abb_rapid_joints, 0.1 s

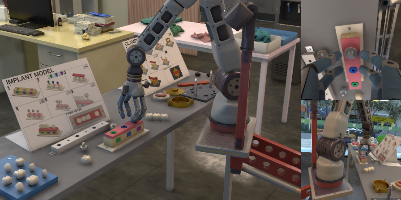R joints -28 13 129 9 33 -136, 662 216 86, 5 12 -99, -91 41 0, 35, tips 18 -26 146, 18 26 146, -18 25 146, -18 -25 146. Torso joints 369. Base. Camera 82 1785 826, 28 -88 -37, -95 -30 0
MoveAbsJ [-27.6,12.8,128.7,9.0,32.9,-135.7], vmax, fine, tool0;
g_MoveTo 35.4;
Set_thumb [18.4,-25.9,146.3];
Set_index [18.4,25.5,146.4];
Set_middle [-18.4,25.3,146.5];
Set_ring [-18.4,-25.3,146.3];
Set_torso [369.1];
Set_base [0.0,0.0,0.0];

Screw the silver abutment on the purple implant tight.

MoveAbsJ [-26.8,14.1,127.8,12.4,35.8,-163.0], vmax, fine, tool0;
g_MoveTo 31.9;
Set_thumb [18.4,-22.9,146.3];
Set_index [18.4,22.5,146.4];
Set_middle [-18.4,22.3,146.5];
Set_ring [-18.4,-22.3,146.3];
